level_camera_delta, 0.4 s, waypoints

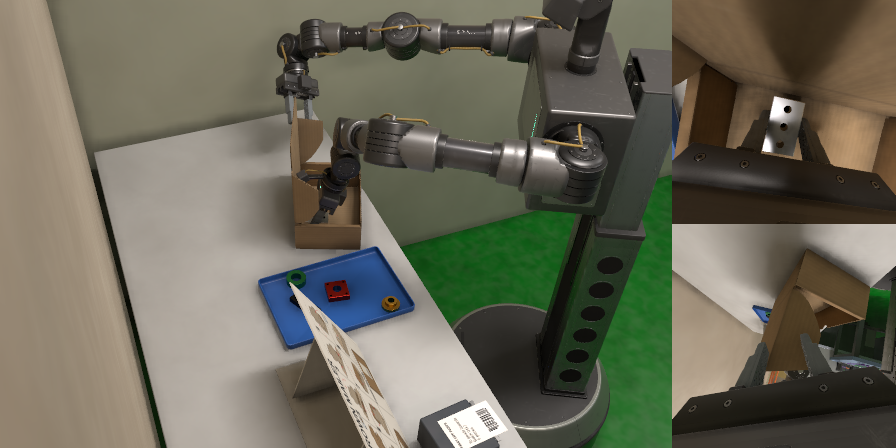R -83 1177 1692, 9 56 -82, 80 45 40, 46. L -42 1339 1484, -37 93 0, 2 0 100, 40. Base. Camera 1370, 1 68 74, 100 -1 0

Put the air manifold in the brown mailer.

R500500500 L499512500500500500511 B500500500
